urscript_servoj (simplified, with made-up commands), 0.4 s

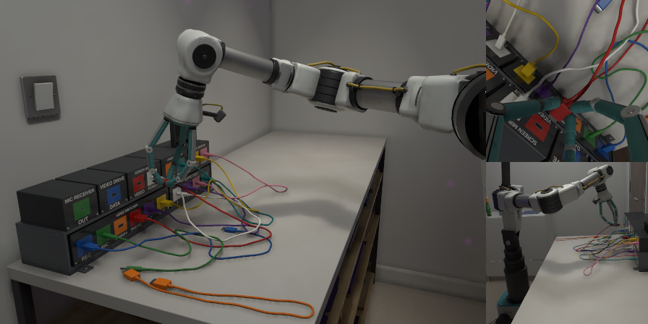R joints 98 42 -73 88 -104 93 118, 679 -165 133, 32 2 -95, -26 96 -7, 13, tips 0 -16 200, 6 7 197, -8 10 198. Torso joints 247. Base. Camera 199 548 393, 37 -89 -25, -93 -38 -1
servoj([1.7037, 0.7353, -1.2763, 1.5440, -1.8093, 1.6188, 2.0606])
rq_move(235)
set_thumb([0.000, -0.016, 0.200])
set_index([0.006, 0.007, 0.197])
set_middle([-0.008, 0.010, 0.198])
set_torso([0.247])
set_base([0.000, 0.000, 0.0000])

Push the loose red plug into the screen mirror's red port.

servoj([1.6960, 0.6974, -1.2938, 1.4733, -1.8345, 1.5868, 2.0598])
rq_move(255)
set_thumb([0.000, -0.003, 0.196])
set_index([0.001, 0.000, 0.195])
set_middle([-0.001, 0.000, 0.195])
set_base([0.000, 0.000, 0.0003])
